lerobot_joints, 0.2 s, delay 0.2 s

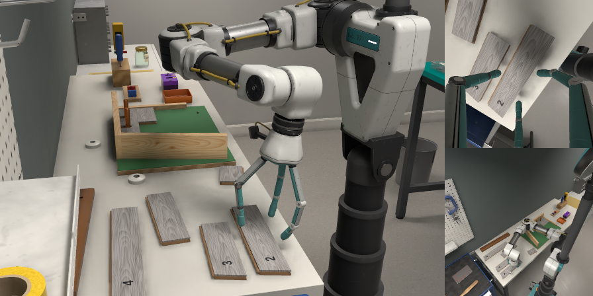R joints 85 5 -91 108 -104 94 113, 344 125 40, 16 -2 -99, -97 18 -16, 89, tips 0 -51 200, 44 26 200, -44 25 200. Torso joints 416. Base. Camera 783 961 614, -35 -85 -40, -93 37 1
{"j1.pos": 85.0, "j2.pos": 5.3, "j3.pos": -90.7, "j4.pos": 108.4, "j5.pos": -104.4, "j6.pos": 94.2, "j7.pos": 113.1, "grip.pos": 51, "thumb_x.pos": 0.0, "thumb_y.pos": -50.9, "thumb_z.pos": 199.5, "index_x.pos": 44.2, "index_y.pos": 25.7, "index_z.pos": 199.9, "middle_x.pos": -43.8, "middle_y.pos": 25.2, "middle_z.pos": 199.6, "t1.pos": 416.3, "forward.pos": 0.0, "left.pos": 0.0, "turn_left.pos": 0.0}

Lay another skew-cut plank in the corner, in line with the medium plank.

{"j1.pos": 83.0, "j2.pos": 5.3, "j3.pos": -92.9, "j4.pos": 107.6, "j5.pos": -106.9, "j6.pos": 92.5, "j7.pos": 112.4, "grip.pos": 51, "thumb_x.pos": 0.0, "thumb_y.pos": -50.8, "thumb_z.pos": 199.5, "index_x.pos": 44.4, "index_y.pos": 25.9, "index_z.pos": 199.9, "middle_x.pos": -44.1, "middle_y.pos": 25.3, "middle_z.pos": 199.6, "t1.pos": 416.3, "forward.pos": 0.0, "left.pos": 0.0, "turn_left.pos": 0.0}
